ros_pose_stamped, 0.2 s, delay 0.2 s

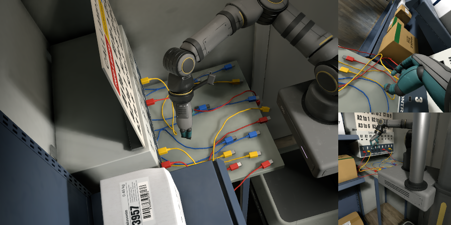R 483 1 1025, -4 -13 -99, 36 92 -14, 15, tips 13 21 104, 13 59 106, 5 37 62. Base. Camera 509 484 1883, 2 -55 -84, -96 23 -17
pose: {position: {x: 0.4830, y: 0.0007, z: 1.0253}, orientation: {x: -0.185, y: -0.980, z: 0.069, w: 0.009}}
gripper: {position: 0.0145}
thumb: {thumb_x: 0.0126, thumb_y: 0.0205, thumb_z: 0.1042}
index: {index_x: 0.0130, index_y: 0.0585, index_z: 0.1056}
middle: {middle_x: 0.0052, middle_y: 0.0368, middle_z: 0.0622}
base: {forward: 0.0000, left: 0.0000, turn_left: 0.000}

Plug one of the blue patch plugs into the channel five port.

pose: {position: {x: 0.4421, y: -0.0257, z: 1.0182}, orientation: {x: -0.411, y: -0.884, z: 0.165, w: 0.148}}
gripper: {position: 0.0144}
thumb: {thumb_x: 0.0125, thumb_y: 0.0205, thumb_z: 0.1041}
index: {index_x: 0.0131, index_y: 0.0584, index_z: 0.1049}
middle: {middle_x: 0.0052, middle_y: 0.0369, middle_z: 0.0624}
base: {forward: 0.0001, left: 0.0000, turn_left: 0.000}
